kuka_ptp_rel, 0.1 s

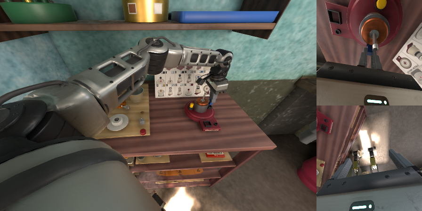R joints 119 42 -94 110 -64 97 -111, 377 -145 257, 0 0 -100, 0 -100 0, 110. L joints 97 17 -108 50 -72 72 165, 618 132 92, 12 -12 -99, 72 70 0, 12. Torso joints 375. Head 42 42. Camera 103 56 435, 56 50 -66, 66 -75 0

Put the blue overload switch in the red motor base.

L: PTP_REL {A1 -0.15, A2 -0.16, A3 0.00, A4 -0.24, A5 -0.01, A6 -0.07, A7 -0.08}
L: GRIP(0.0)
